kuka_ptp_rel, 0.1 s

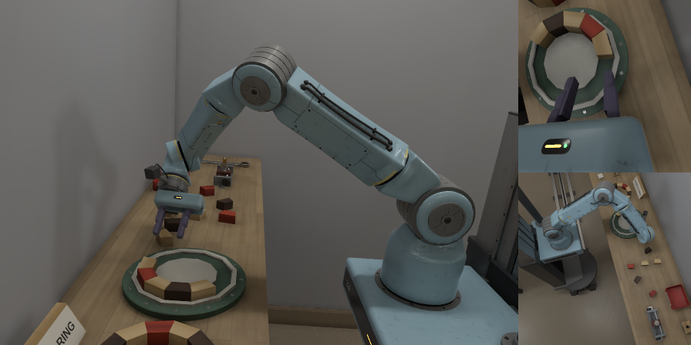R joints 1 53 -33 94 41 103 -1, 599 -63 931, 11 76 -64, 99 -15 0, 40. Torso joints 536. Camera 426 729 1315, -3 -96 -29, -100 1 8

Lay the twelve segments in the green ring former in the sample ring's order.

PTP_REL {A1 2.02, A2 -0.22, A3 -0.50, A4 0.81, A5 0.14, A6 -0.15, A7 -0.44}
